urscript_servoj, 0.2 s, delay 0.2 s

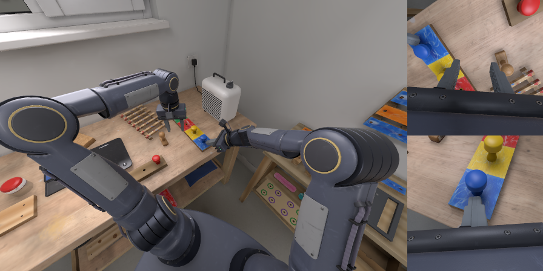R joints -38 48 -12 94 65 36 71, 460 182 33, 6 77 -64, 100 -8 1, 0. L joints 63 10 67 97 -30 81 36, 396 322 140, 1 0 -100, -46 89 0, 50. Torso joints 444. Base. Camera 45 33 576, 62 26 -74, 39 -92 0
servoj([-0.6610, 0.8344, -0.2026, 1.6468, 1.1293, 0.6242, 1.2461]) # right
rq_move(255) # right
servoj([1.1011, 0.1832, 1.1698, 1.6874, -0.5274, 1.4216, 0.6339]) # left
rq_move(139) # left
set_torso([0.444])
set_base([0.000, 0.000, 0.0000])

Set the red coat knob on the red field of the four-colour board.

servoj([-0.6656, 0.8409, -0.2086, 1.6438, 1.1215, 0.6244, 1.2567]) # right
servoj([1.2751, -0.2945, 0.8239, 1.9420, -0.1033, 1.2477, 0.0853]) # left
set_torso([0.442])
set_base([0.000, 0.000, -0.0004])
